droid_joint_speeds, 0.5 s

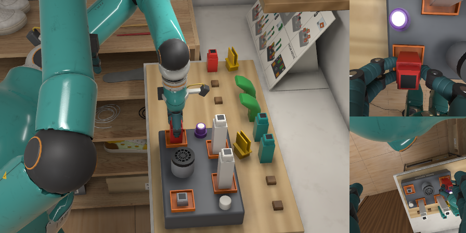R joints 153 37 -58 95 139 -106 18, 216 44 401, 0 0 -100, 0 100 0, 126, tips 0 -75 146, 12 74 147, -12 74 147. L joints 108 88 -72 131 -75 88 -10, 372 240 124, 2 2 -100, 20 -98 -2, 27, tips 0 23 145, 12 -21 146, -12 -21 147. Torso joints 430. Base. Camera 495 -622 1030, -10 70 -71, 99 14 0

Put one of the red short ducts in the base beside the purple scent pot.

[0.00, 0.00, 0.00, 0.00, 0.00, 0.00, 0.00, 0.00, 0.000, 0.000, 0.000, 0.000, 0.000, 0.000, 0.000, 0.000, 0.000, 0.00, 0.00, 0.00, 0.00, 0.00, 0.00, 0.00, 0.67, 0.000, 0.028, 0.003, 0.000, -0.025, 0.003, 0.000, -0.027, 0.003, 0.000, 0.000, 0.000, 0.000]
